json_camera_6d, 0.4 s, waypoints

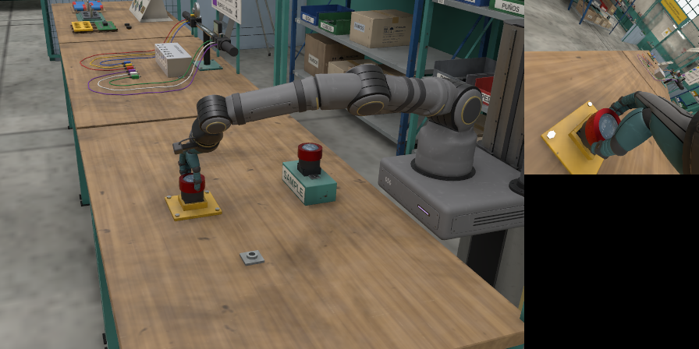R -160 12 1348, -2 91 42, -46 -38 80, 52, tips 13 6 105, 20 71 106, 5 71 105. Base. Camera 653, 2 -91 -42
{"arm": {"position": [-0.160, 0.012, 1.348], "rotation": [-0.889, 0.175, -0.422, -0.457, -0.379, 0.805], "gripper": 0.052, "thumb": [0.013, 0.006, 0.105], "index": [0.020, 0.071, 0.106], "middle": [0.005, 0.071, 0.105]}, "base": [0.000, 0.000, 0.000]}

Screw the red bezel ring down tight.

{"arm": {"position": [-0.157, 0.014, 1.347], "rotation": [-0.930, 0.139, -0.342, -0.368, -0.396, 0.841], "gripper": 0.037, "thumb": [0.013, 0.024, 0.103], "index": [0.019, 0.062, 0.105], "middle": [0.005, 0.063, 0.104]}, "base": [0.000, 0.000, 0.000]}
